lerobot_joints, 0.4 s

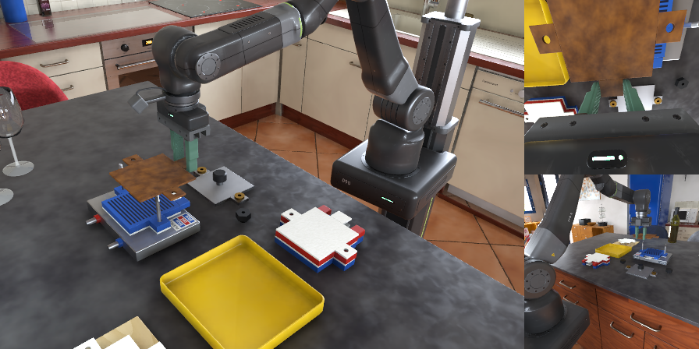R joints 12 45 56 0 79 -4, 650 -189 156, 0 0 -100, -13 -99 0, 35. Torso joints 529. Base. Camera 1164 431 628, -66 -54 -53, -65 76 4
{"j1.pos": 11.8, "j2.pos": 45.0, "j3.pos": 55.9, "j4.pos": 0.1, "j5.pos": 78.7, "j6.pos": -4.5, "grip.pos": 32, "t1.pos": 528.7, "forward.pos": 0.0, "left.pos": 0.0, "turn_left.pos": 0.0}

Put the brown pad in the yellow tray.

{"j1.pos": 2.9, "j2.pos": 43.5, "j3.pos": 58.7, "j4.pos": 0.2, "j5.pos": 77.4, "j6.pos": 4.4, "grip.pos": 29, "t1.pos": 528.7, "forward.pos": -0.1, "left.pos": -0.1, "turn_left.pos": 0.0}
